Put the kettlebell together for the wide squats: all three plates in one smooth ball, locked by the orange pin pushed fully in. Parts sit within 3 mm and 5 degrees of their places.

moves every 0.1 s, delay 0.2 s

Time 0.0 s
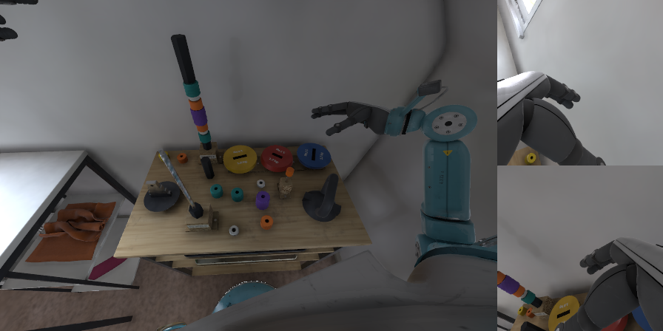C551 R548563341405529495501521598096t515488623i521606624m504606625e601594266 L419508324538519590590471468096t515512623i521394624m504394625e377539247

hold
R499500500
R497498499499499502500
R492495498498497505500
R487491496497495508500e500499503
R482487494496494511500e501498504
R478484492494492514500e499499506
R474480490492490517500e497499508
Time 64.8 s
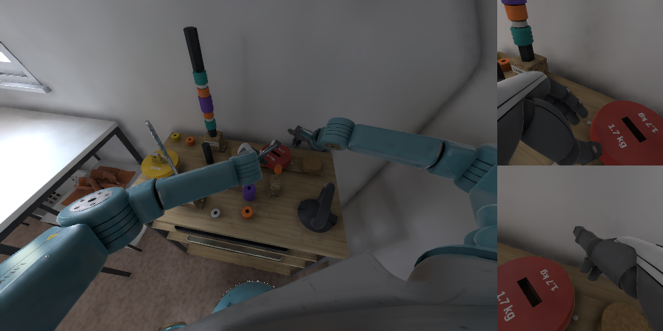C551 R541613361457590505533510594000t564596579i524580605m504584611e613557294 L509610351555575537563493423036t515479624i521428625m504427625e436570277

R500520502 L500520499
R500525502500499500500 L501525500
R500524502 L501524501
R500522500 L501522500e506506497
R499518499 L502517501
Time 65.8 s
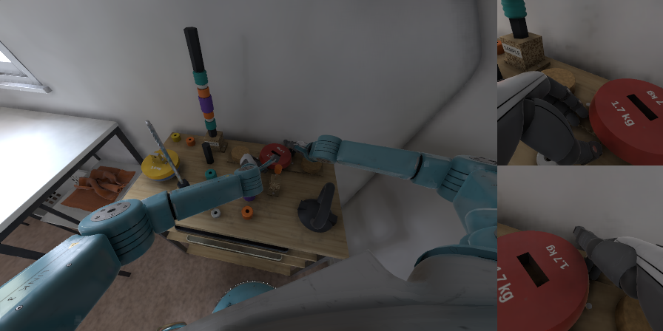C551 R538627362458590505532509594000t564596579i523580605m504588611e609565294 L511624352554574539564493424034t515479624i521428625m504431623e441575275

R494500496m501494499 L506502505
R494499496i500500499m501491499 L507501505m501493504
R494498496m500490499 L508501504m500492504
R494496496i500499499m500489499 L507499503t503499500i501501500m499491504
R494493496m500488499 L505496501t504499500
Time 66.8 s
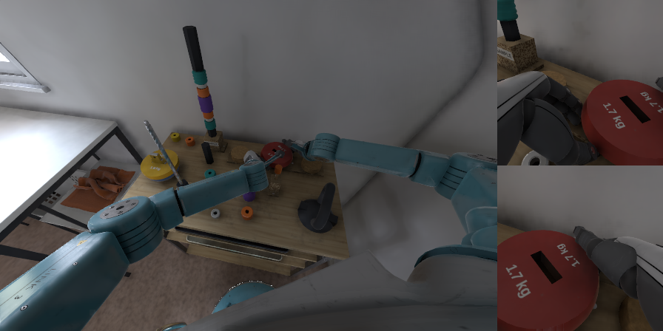C551 R537625360457590504533511594000t564596579i522583605m505590613e609564294 L514622354554575538564493424038t512479624i521426626m504425627e445574274

R497492499m500504501 L504491501t507500500i501503499m500505498
Ri502494498m500506501 Lt507499500m500506498
Ri502494498 Lt508499500
R495493498i502493498 L503492499t504498500
R493484497 L502483499501500499500t503498500i500502500e496491504
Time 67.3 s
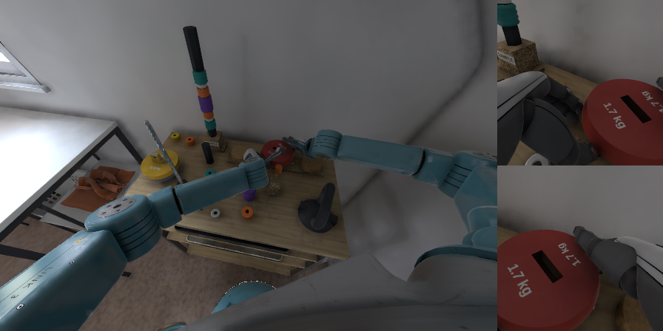C551 R537622360457590504533512594000t564596579i523582605m505583611e610562295 L514620354554575538564492424037t513479624i521427625m504427625e444573275

R489473496 L499472498t502498500
R483462493502497500500 L493460495501499499500
R477456491502496500500 L486454491
R471451489502495500500 L481448490501498500500e472479508
R468448489502495500500 L478447489501498500500e471468510
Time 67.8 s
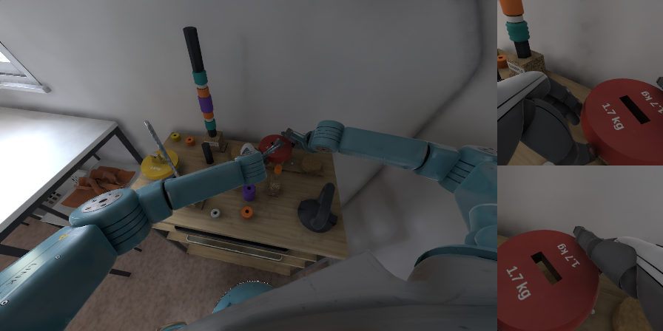C551 R533612358457590503532512594000t564596579i523581604m505584611e609561296 L510610352554575539566492425036t510478624i520427625m504427625e440570277

R467447489502495500500i501495499 L476446488501498500500e471466508
R465448489502494500500 L474447488501497499500e472471504
R463450490502494500500 L472448489500497499500
R462450491502493500500i501495500e468489526 L470449490500497500500
R460451492502493500500e463485527 L469450490501496500500
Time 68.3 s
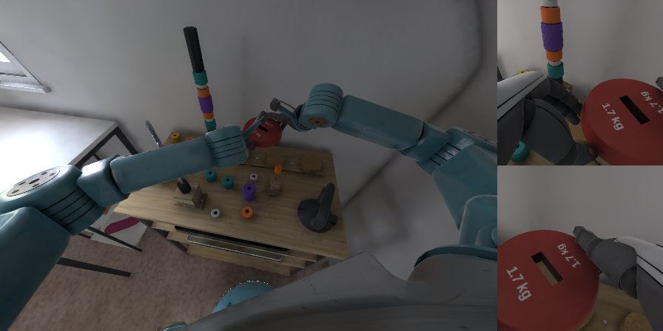C551 R518588354457590501527512595000t564596579i523580604m505584611e602558305 L496585346551575542570492429036t510478624i520427625m504427625e424557280

R458453492502493500500e460484526 L467452490501496500500
R456456492502492500500 L465455491501496500500
R454458493502492500500 L463457492501495500500
R452461494502492501500 L461460492501495500500e475479489
R450465494502491501500 L458463492501495500500e473480486
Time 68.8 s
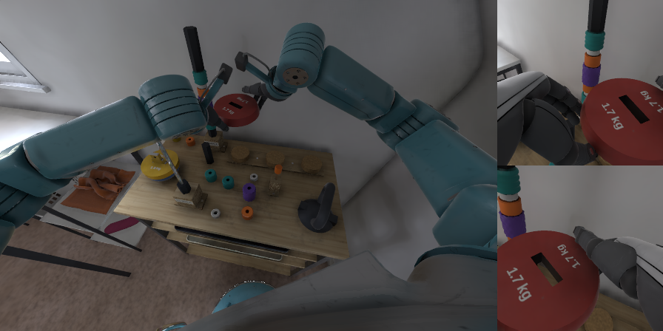C551 R498566351457590497518512598000t564596579i523580605m505584611e583551318 L477564341547575546576492436036t510478624i520426625m504427625e410547277

R447471495502491500500 L455469493501494500500e473485484
R444477496502491500500i502496498 L453476494501493500500e473489482
R442484497503490501500 L451484495501493500500
R442492497503490501500 L451491495501493501500
R443503497503490501500 L452502496501493501500
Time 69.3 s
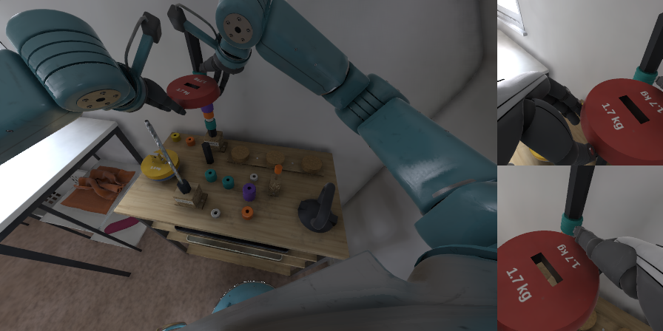C551 R469553350457590490504513599000t564596579i523580605m505584611e553541324 L450550337540576552584492447036t510478624i520426625m504427625e393540267

R445512498502490501500 L454511496501493500500
R449522498502490501500e466503491 L459521497501493500500e479510473
R454528498502490501500 L463528497501492501500
R460534497503490502500i501496500 L469534497501492501500
R464539497503490502500 L474538497501493500500
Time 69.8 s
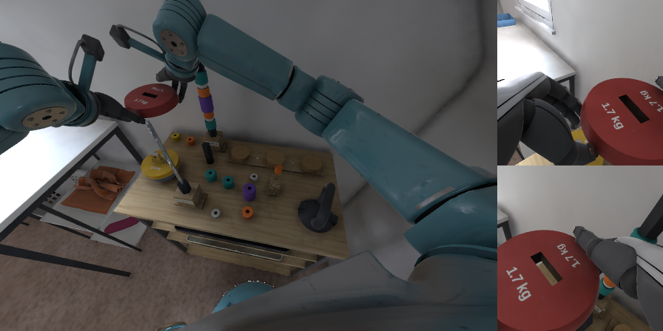C551 R443563351459590483490514598000t564596579i524580604m505584611e533542320 L425561336531576557591492460036t510478624i520426625m504427625e381545253

R469544497502490502500 L479542497501493500500
R473545496502490501500e485510491 L484544497501492501500
R480544496502491501500e490502495 L490543497502493501500
R485540497502492502500e493500497 L495540498502494500500
R490535497502493502500e495501497 L499534499501495500500
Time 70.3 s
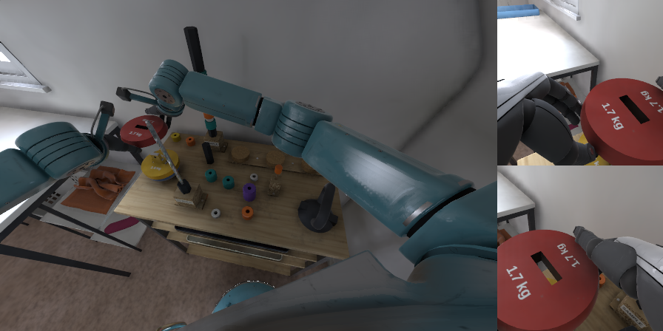C551 R429588351461589477475514596000t564596579i523581605m505584611e524549315 L414586334523577560596493473036t510478624i520426625m504427625e379557244

R494527497502494502500e496503497 L501526501501496500500
R496513497 L502512501
Ri501496498
hold
hold
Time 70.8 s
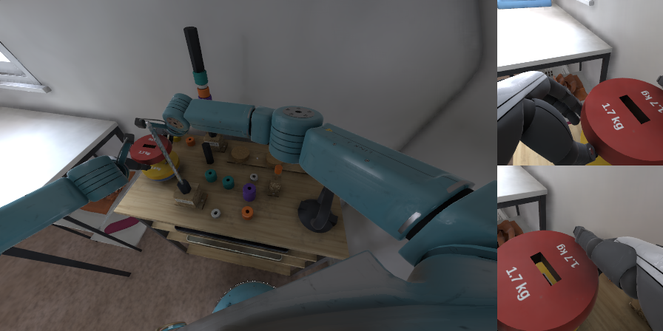C551 R427602352462589474469514594000t564596579i523580605m505584611e521551313 L413600333519577561598492479036t510478624i520426625m504427625e381563243

R497500498500499500500 L501498504499501500500
R497506499498499500500 L501502505498501500500
R496510498 L501505504499501500500
R497509497i501497500 L502507503
R497509496 L502508502
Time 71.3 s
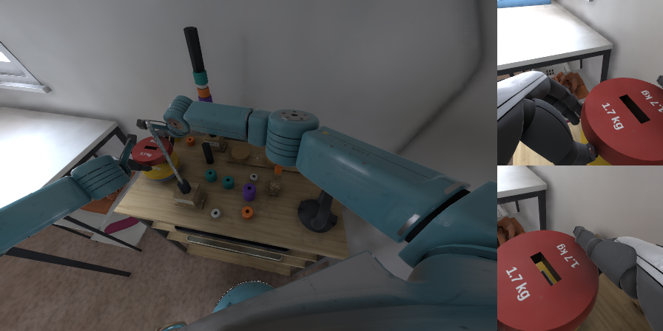C551 R427606352463588472470517594000t564596579i523580604m505584611e519553311 L412603333519579558597492479036t510478624i520426625m504427625e382564244

R497508497 L502507502
R497504497 L502502503
hold
hold
R497496497 L502494502501500499500t505498500
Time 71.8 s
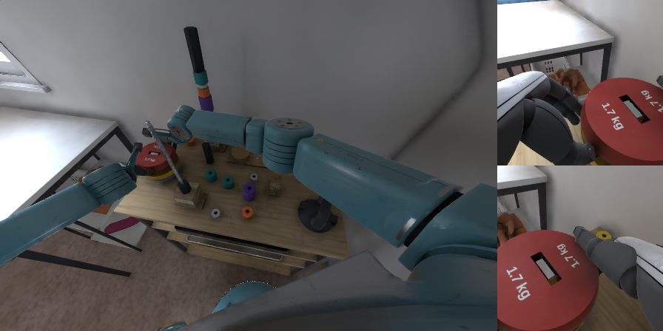C551 R427611352463588472470517594000t564596579i523581605m505584611e518555310 L412608333520579558597491479036t510478624i520426625m504427625e383566243

R497497497501498500500i500496499 L501496502t505499500
R498500500 L500499498t505501501i501501500m500499500
R500503502501499500500m500500501 L499502494501501500500t505502501i501500500
R502504504i501497499 L499501494
R503504506 L499499497500500500500t505501500
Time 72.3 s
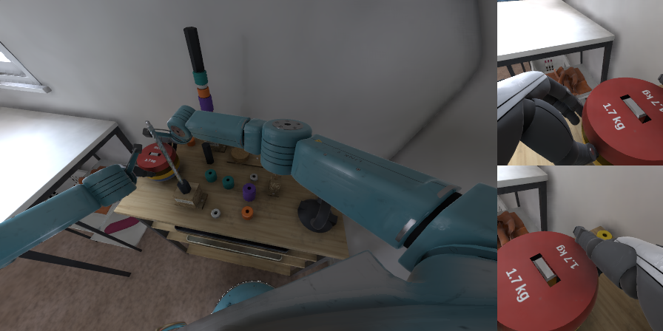C551 R427612353464589471469518593000t564596579i523579605m505582609e517556309 L412610332520579558597490479038t512480624i520425626m504427625e382567242

R504503507m500503504 L499501498
R503503506i501500498m500504504 L499502498
R502499505500501501500m500501500 L500502498t500499500
R502499503i500501499 L500502498t499500500
R502499504i500501499 L500502498
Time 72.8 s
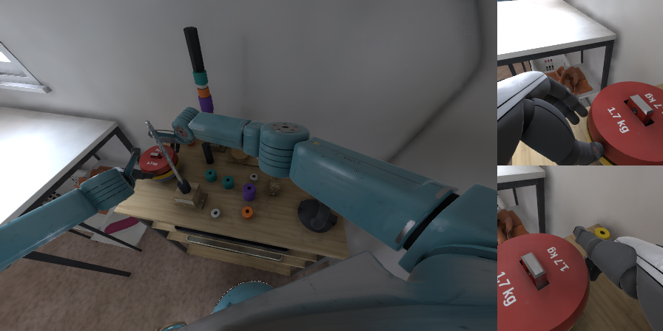C551 R428615355464589471469518593000t564596579i524578605m505585612e516556309 L412611331520579558597490479039t516481624i521426625m504426625e382567241

R501500502500500500500 L500502497t499500500
R501499503i500500498 L499502497500499500500
R502499503 L499501497
R501492503 L499494498
R501484502 L500484498
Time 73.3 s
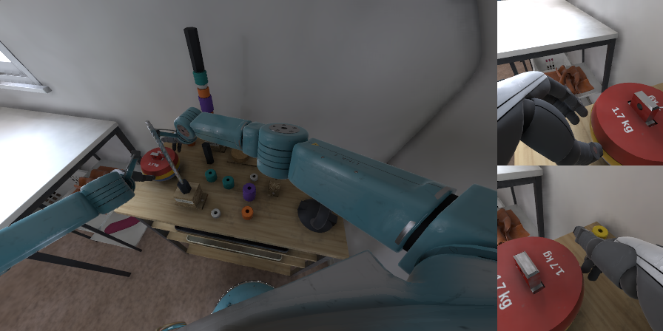C551 R429615356463588471469518593000t564596579i523580604m505584611e515556308 L411612330520579558597490480039t515480624i521426625m504426625e381568240

R501477500i500501501 L499476498
R500472500 L499472498e494486502
R500471500 L499470498
R500472499 L500472499
R500483499 L500483500
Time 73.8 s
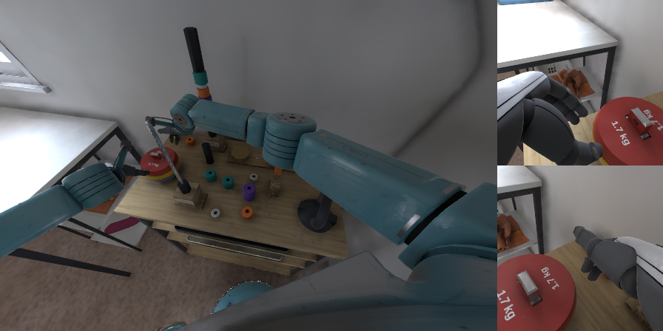C551 R429603357463588471470518594000t564596579i523581604m505584611e519551312 L411600329520579558597491480039t515480624i521426625m504426625e379562240

hold
L500499500
hold
Ri500500501
Rt507491506i499502506m500501501
